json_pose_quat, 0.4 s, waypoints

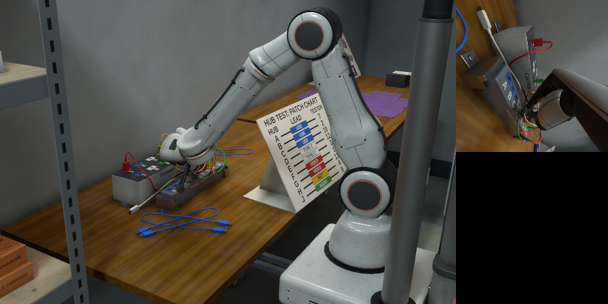R 646 -114 960, 10 -76 -64, 99 0 15, 0, tips 12 52 175, 24 75 177, 9 64 89, -14 61 80, -31 59 73. Base. Camera -224 1035 1560, 50 -79 -36, -84 -54 1
{"arm": {"position": [0.646, -0.114, 0.960], "rotation": [0.344, 0.663, 0.618, -0.245], "gripper": 0.000, "thumb": [0.012, 0.052, 0.175], "index": [0.024, 0.075, 0.177], "middle": [0.009, 0.064, 0.089], "ring": [-0.014, 0.061, 0.080], "little": [-0.031, 0.059, 0.073]}, "base": [0.000, 0.000, 0.000]}

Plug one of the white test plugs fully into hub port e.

{"arm": {"position": [0.648, -0.119, 0.963], "rotation": [0.317, 0.678, 0.627, -0.218], "thumb": [0.016, 0.062, 0.173], "index": [0.025, 0.065, 0.174], "ring": [-0.015, 0.061, 0.080], "little": [-0.030, 0.058, 0.073]}}
